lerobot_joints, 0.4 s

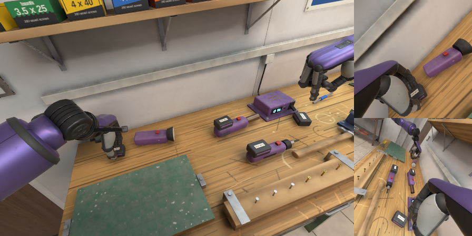R joints 106 80 -91 104 119 -71 -44, 645 -542 155, 0 0 -100, 41 91 0, 0, tips 37 77 148, 30 89 219, 10 76 135, -18 70 116, -39 67 105. L joints 82 55 -77 113 53 -74 50, 799 353 36, 2 8 -100, -99 14 -1, 46, tips 26 -44 218, 42 -116 219, 10 -116 219, -18 -75 98, -39 -73 89. Torso joints 402. Camera 238 178 585, 75 -18 -63, -30 -95 -10
{"right_j1.pos": 105.6, "right_j2.pos": 80.1, "right_j3.pos": -90.9, "right_j4.pos": 103.6, "right_j5.pos": 119.0, "right_j6.pos": -71.3, "right_j7.pos": -44.0, "right_grip.pos": 0, "right_thumb_x.pos": 36.6, "right_thumb_y.pos": 77.3, "right_thumb_z.pos": 148.3, "right_index_x.pos": 29.6, "right_index_y.pos": 88.5, "right_index_z.pos": 219.4, "right_middle_x.pos": 10.3, "right_middle_y.pos": 75.6, "right_middle_z.pos": 134.7, "right_ring_x.pos": -17.7, "right_ring_y.pos": 70.2, "right_ring_z.pos": 115.5, "right_little_x.pos": -38.7, "right_little_y.pos": 67.4, "right_little_z.pos": 104.5, "left_j1.pos": 82.0, "left_j2.pos": 54.6, "left_j3.pos": -76.6, "left_j4.pos": 112.7, "left_j5.pos": 52.8, "left_j6.pos": -74.3, "left_j7.pos": 50.3, "left_grip.pos": 27, "left_thumb_x.pos": 26.4, "left_thumb_y.pos": -44.5, "left_thumb_z.pos": 217.6, "left_index_x.pos": 41.6, "left_index_y.pos": -116.1, "left_index_z.pos": 218.8, "left_middle_x.pos": 10.5, "left_middle_y.pos": -116.4, "left_middle_z.pos": 219.4, "left_ring_x.pos": -17.8, "left_ring_y.pos": -74.7, "left_ring_z.pos": 98.1, "left_little_x.pos": -38.8, "left_little_y.pos": -73.3, "left_little_z.pos": 89.0, "t1.pos": 402.0}

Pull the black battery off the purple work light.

{"right_j1.pos": 105.6, "right_j2.pos": 80.0, "right_j3.pos": -90.8, "right_j4.pos": 103.6, "right_j5.pos": 119.0, "right_j6.pos": -71.4, "right_j7.pos": -43.9, "right_grip.pos": 93, "right_thumb_x.pos": 27.0, "right_thumb_y.pos": -13.5, "right_thumb_z.pos": 217.2, "right_index_x.pos": 38.6, "right_index_y.pos": 173.5, "right_index_z.pos": 220.4, "right_middle_x.pos": 10.4, "right_middle_y.pos": 171.1, "right_middle_z.pos": 219.1, "right_ring_x.pos": -17.7, "right_ring_y.pos": 70.2, "right_ring_z.pos": 115.5, "right_little_x.pos": -36.5, "right_little_y.pos": 68.6, "right_little_z.pos": 104.5, "left_j1.pos": 81.9, "left_j2.pos": 54.4, "left_j3.pos": -76.8, "left_j4.pos": 112.5, "left_j5.pos": 52.7, "left_j6.pos": -74.4, "left_j7.pos": 50.2, "left_grip.pos": 18, "left_thumb_x.pos": 29.5, "left_thumb_y.pos": -78.4, "left_thumb_z.pos": 207.9, "left_index_x.pos": 39.6, "left_index_y.pos": -100.3, "left_index_z.pos": 214.6, "left_middle_x.pos": 10.2, "left_middle_y.pos": -101.1, "left_middle_z.pos": 213.4, "left_ring_x.pos": -18.1, "left_ring_y.pos": -75.2, "left_ring_z.pos": 97.7, "left_little_x.pos": -38.1, "left_little_y.pos": -73.3, "left_little_z.pos": 89.1, "t1.pos": 401.8}
